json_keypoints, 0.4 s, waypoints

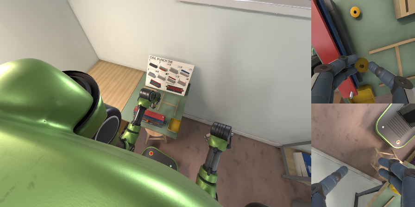R 409 -218 157, 0 0 -100, -71 70 0, 58, tips 0 -38 145, 12 37 147, -12 37 146. L 450 247 123, 0 1 -100, 97 -23 0, 18, tips 0 17 145, 12 -18 147, -12 -18 146. Base. Head 30 60. Camera 90 33 872, 43 25 -87, 50 -87 0
{"right": {"points": [409.0, -218.0, 277.4, 436.6, -245.6, 157.5, 381.3, -191.1, 157.4], "thumb": [0.0, -38.0, 145.1], "index": [11.5, 36.8, 146.7], "middle": [-11.5, 36.6, 146.2]}, "left": {"points": [449.5, 246.0, 242.8, 468.7, 242.7, 122.8, 431.4, 251.7, 122.8], "thumb": [0.0, 17.4, 145.3], "index": [11.5, -18.1, 146.5], "middle": [-11.5, -17.8, 146.2]}, "base": [0.0, 0.0, 0.000], "head": [0.524, 1.048]}

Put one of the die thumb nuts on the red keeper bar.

{"right": {"points": [409.0, -218.0, 277.4, 436.7, -245.7, 157.5, 381.3, -191.0, 157.3], "thumb": [0.0, -38.3, 145.2], "index": [11.5, 37.1, 146.7], "middle": [-11.5, 36.9, 146.2]}, "left": {"points": [405.2, 147.1, 262.7, 415.6, 142.9, 142.7, 393.5, 151.9, 142.8], "thumb": [0.0, 7.6, 142.1], "index": [11.5, -9.4, 143.8], "middle": [-11.5, -10.1, 143.6]}, "base": [0.0, 0.2, 0.000]}
